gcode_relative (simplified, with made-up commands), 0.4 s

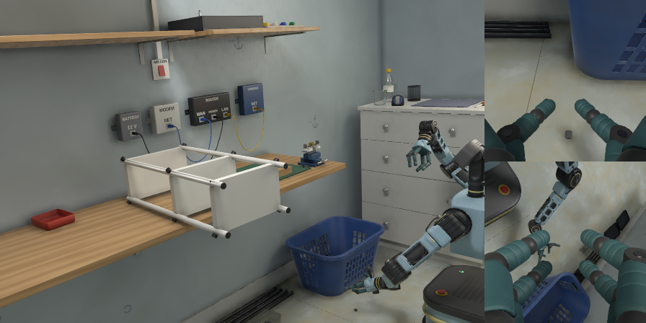R 331 -52 763, -6 69 -72, 50 65 58, 29, tips 18 -23 131, 19 23 131, -19 23 131, -19 -22 131. L 560 137 154, 93 -2 -37, -2 -100 0, 112, tips 19 92 115, 19 -92 115, -19 -18 131, -19 18 131. Base. Camera -560 1989 1346, 69 -69 -23, -72 -69 -8

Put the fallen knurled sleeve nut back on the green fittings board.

T1 G91 G1 X-0.2 Y-0.1 Z-9.4 A0.0 B0.0 C0.0 S29.4
T2 G91 G1 X0.2 Y0.0 Z-8.6
